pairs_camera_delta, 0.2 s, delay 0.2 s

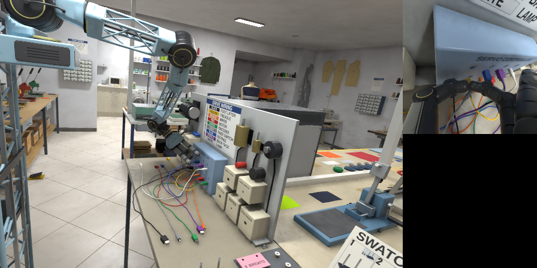R -57 139 1270, 68 73 3, 17 -11 -98, 0, tips 0 -13 157, 30 114 166, 0 7 160, -30 113 167. Base. Camera 565, 11 -96 -24

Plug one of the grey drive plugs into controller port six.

position x=+1 y=+0 z=+0 grip=+7 thumb thumb_x=+0 thumb_y=-7 thumb_z=+0 index index_x=+0 index_y=+7 index_z=-6 middle middle_x=+0 middle_y=+9 middle_z=+0 ring ring_x=+0 ring_y=+4 ring_z=-3 | base forward=+0 left=+0 turn_left=+0.0
